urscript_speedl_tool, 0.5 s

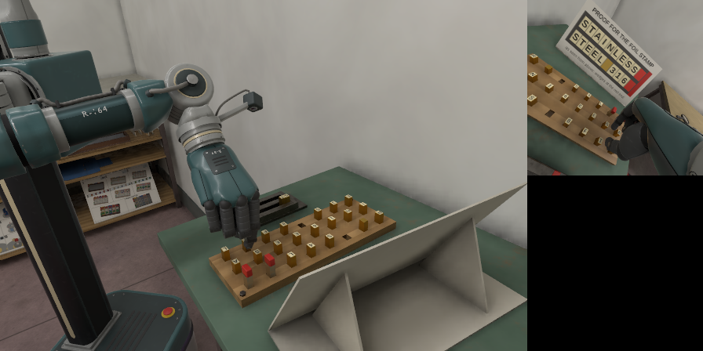R -57 298 429, 0 100 0, 51 0 -86, 7, tips 15 31 124, 15 62 126, 6 44 74, -10 40 66, -22 40 59. Camera 353, -4 43 90, 100 9 0

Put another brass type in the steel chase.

speedl(in_tool([-0.040, 0.028, 0.035, -0.01, 0.01, -0.01]), a=5)
rq_move(238)
set_thumb([0.000, 0.000, 0.000])
set_index([0.000, 0.000, 0.000])
set_middle([0.000, 0.000, 0.000])
set_ring([0.000, 0.000, 0.000])
set_little([0.000, 0.000, 0.000])
